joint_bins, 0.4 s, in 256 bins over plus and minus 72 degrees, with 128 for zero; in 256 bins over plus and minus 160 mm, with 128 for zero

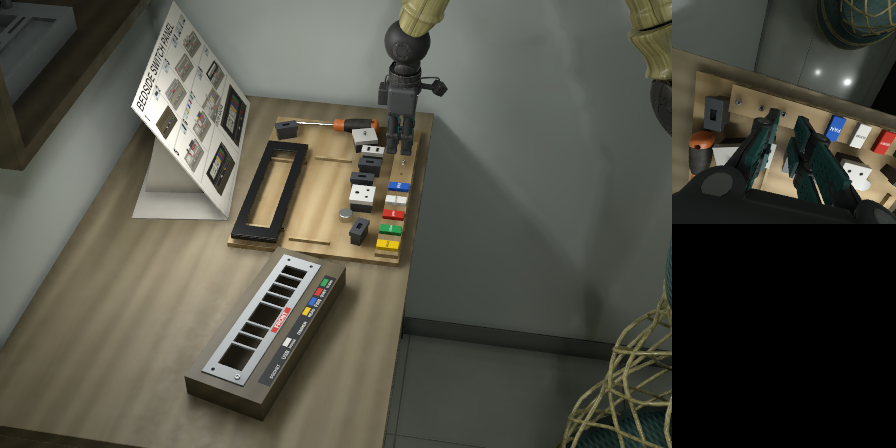R joints 159 30 -44 125 -13 -20 -7, 406 -630 859, 1 0 -100, 52 85 1, 22. Torso joints 584. Base. Camera 1052 649 1868, -28 -70 -65, -93 37 0

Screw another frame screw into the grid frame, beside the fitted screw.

127 129 128 128 128 129 128 49 128 128 128 128
